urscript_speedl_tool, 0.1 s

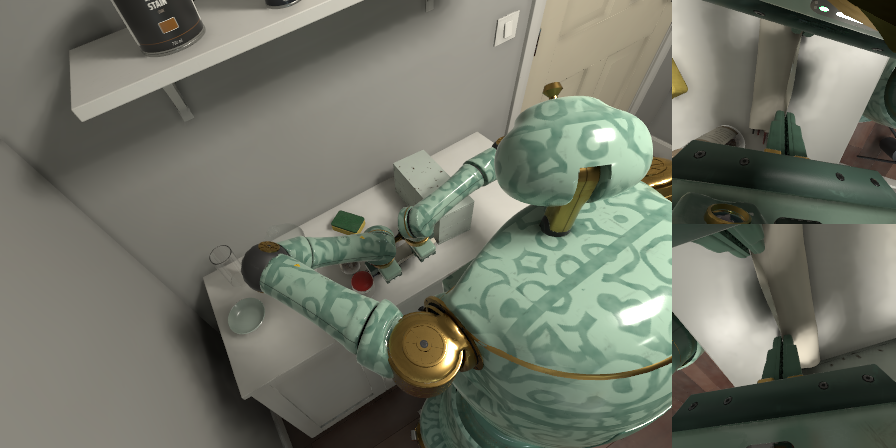R 64 911 603, 2 97 24, -45 -21 87, 2. L -30 910 548, 2 97 25, 46 21 -86, 2. Base. Camera 936, -15 77 62, 98 19 0

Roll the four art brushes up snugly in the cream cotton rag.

speedl(in_tool([0.000, 0.000, 0.000, 0.00, 0.00, 0.00]), a=5) # right
rq_move(252) # right
speedl(in_tool([0.000, 0.000, 0.000, 0.00, 0.00, 0.00]), a=5) # left
rq_move(243) # left
set_base([0.000, 0.000, 0.00])
